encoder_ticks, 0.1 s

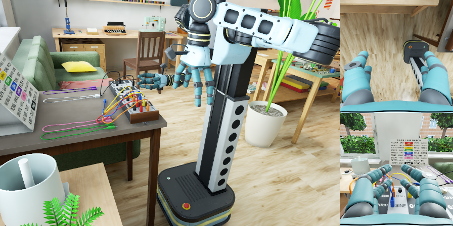R joints -54 2 -19 123 22 28 54, 343 -133 148, 100 2 5, 2 -100 2, 18, tips 19 -17 131, 19 17 131, -19 17 131, -19 -17 131. L joints 90 88 -78 122 -83 101 -55, 367 363 291, 0 0 -100, 0 -100 0, 112, tips 19 66 131, 19 -66 131, -19 -66 131, -19 66 131. Torso joints 758. Base. Camera 699 867 525, -42 -79 -46, -90 43 8
1429,2066,1826,3442,2303,2369,2657,18,19,-17,131,19,17,131,-19,17,131,-19,-17,131,3074,3051,1166,3442,1103,3194,1422,112,19,66,131,19,-66,131,-19,-66,131,-19,66,131,758,0,0,2048

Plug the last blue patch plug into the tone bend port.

1454,2144,1929,3568,2294,2112,2621,18,19,-17,131,19,18,131,-19,17,131,-19,-18,132,3074,3050,1166,3442,1102,3194,1423,112,19,66,131,19,-66,131,-19,-66,131,-19,66,131,758,0,0,2048
